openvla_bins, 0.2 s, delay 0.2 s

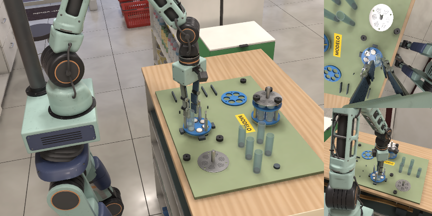R 96 4 1257, 7 82 57, -75 42 -51, 24. Base. Camera 832, -7 -82 -56

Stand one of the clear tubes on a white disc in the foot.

128 128 128 128 128 128 26 128 128 128
